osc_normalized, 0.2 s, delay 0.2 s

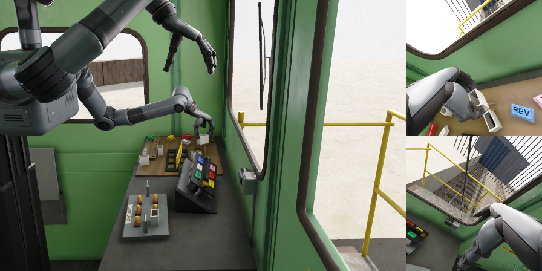R 562 -151 519, 0 0 -100, 100 0 0, 96, tips 17 -13 122, 29 106 123, 6 107 125, -18 107 121. L 570 445 133, 0 1 -100, -85 -52 -1, 39, tips 17 -18 123, 26 -74 125, 6 -74 124, -13 -41 58. Base. Camera 655 -1095 639, -5 95 -31, 100 6 1

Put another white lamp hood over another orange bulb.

[0.000, 0.000, 0.000, 0.000, 0.000, 0.000, -1.00, 0.000, 0.000, 0.000, 0.000, 0.000, 0.000, 0.000, 0.000, 0.000, 0.000, 0.000, 0.000, -0.082, -0.257, 0.134, -0.006, 0.005, -0.244, 0.49, 0.000, 0.000, 0.000, 0.000, 0.000, 0.000, 0.000, 0.000, 0.000, 0.000, 0.000, 0.000, 0.000, 0.000, 0.000]
